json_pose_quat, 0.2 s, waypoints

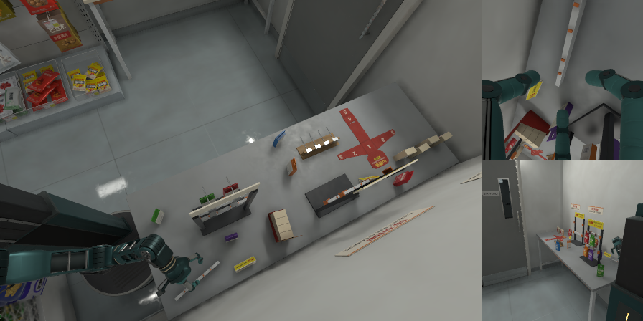R 419 364 128, 34 25 -91, -92 31 -26, 67, tips 0 -42 152, 36 21 152, -36 21 152. Base. Camera 444 494 1226, -22 27 -94, 65 76 7
{"arm": {"position": [0.419, 0.364, 0.128], "rotation": [0.216, -0.589, 0.779, -0.006], "gripper": 0.067, "thumb": [0.000, -0.042, 0.152], "index": [0.036, 0.021, 0.152], "middle": [-0.036, 0.021, 0.152]}, "base": [0.000, 0.000, 0.000]}

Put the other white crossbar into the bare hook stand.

{"arm": {"position": [0.431, 0.362, 0.120], "rotation": [0.145, -0.629, 0.764, -0.009], "middle": [-0.037, 0.021, 0.152]}}
